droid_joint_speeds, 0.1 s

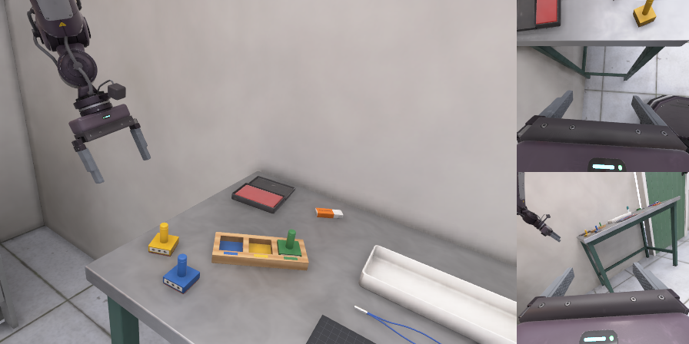R joints 2 66 -57 113 -1 35 -133, 339 -67 796, 28 96 -7, 92 -29 -27, 110. L joints 128 35 95 122 69 -6 -66, 180 585 864, 40 17 -90, 8 -99 -15, 110. Torso joints 652. Camera 774 227 1176, -51 76 -41, 79 60 12

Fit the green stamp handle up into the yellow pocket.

[0.00, 0.00, 0.00, 0.00, 0.00, 0.00, 0.00, 0.00, 0.02, 0.00, 0.04, -0.06, 0.01, 0.00, 0.02, 0.00, 0.000]
